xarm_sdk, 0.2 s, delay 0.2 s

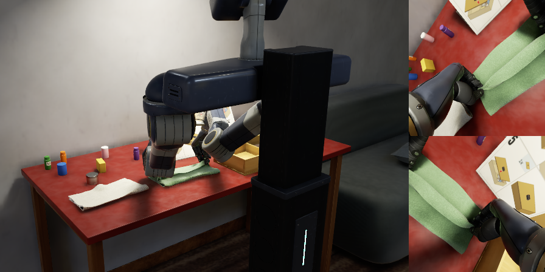R 581 -271 791, -33 -4 -94, 93 12 -33, 0, tips 17 33 124, 21 48 125, 4 46 126, -12 47 122, -28 49 110. L 584 -60 792, -33 6 -94, -93 16 33, 0, tips 18 -36 123, 22 -51 126, 5 -45 123, -12 -46 122, -28 -88 110. Base. Camera -732 738 1452, 75 -58 -31, -61 -79 0
right.set_servo_cartesian([580.9, -271.5, 791.3, -160.6, -0.1, 97.5])
right.set_gripper_position(0)
right.move_thumb(16.6, 32.6, 123.6)
right.move_index(21.4, 47.9, 124.8)
right.move_middle(3.7, 46.3, 125.5)
right.move_ring(-12.5, 46.6, 122.0)
right.move_little(-27.8, 49.4, 109.5)
left.set_servo_cartesian([583.9, -60.3, 792.4, 160.5, 0.5, -100.0])
left.set_gripper_position(0)
left.move_thumb(18.1, -36.0, 123.3)
left.move_index(21.9, -51.1, 125.9)
left.move_middle(4.5, -45.3, 123.0)
left.move_ring(-12.2, -46.4, 121.9)
left.move_little(-27.6, -87.8, 109.7)
base.move(0.0, 0.0, 0.0)

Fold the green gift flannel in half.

right.set_servo_cartesian([578.6, -271.6, 789.0, -172.6, -0.2, 97.5])
right.set_gripper_position(529)
right.move_thumb(14.9, 4.4, 125.0)
right.move_index(21.7, 90.0, 127.1)
right.move_middle(3.8, 89.5, 127.9)
right.move_ring(-15.6, 90.4, 123.3)
right.move_little(-29.8, 88.1, 109.8)
left.set_servo_cartesian([581.1, -60.4, 790.2, 172.9, 0.2, -99.9])
left.set_gripper_position(518)
left.move_thumb(15.0, -4.4, 124.8)
left.move_index(23.2, -87.2, 127.0)
left.move_middle(3.9, -89.7, 126.0)
left.move_ring(-14.7, -90.4, 123.2)
left.move_little(-27.6, -93.8, 107.6)
base.move(-0.1, -0.2, 0.0)
